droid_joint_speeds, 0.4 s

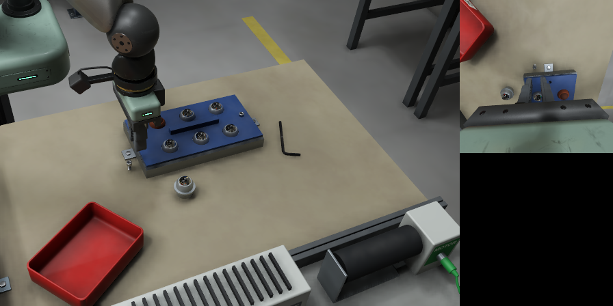R joints -4 33 33 101 -22 52 -44, 493 251 70, 0 0 -100, -100 0 0, 16. Torso joints 482. Camera 1154 51 751, -60 36 -71, 42 90 9

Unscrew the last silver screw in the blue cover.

[-0.75, 0.11, -0.43, -0.39, 0.25, 0.14, 1.92, 0.85, 0.000]
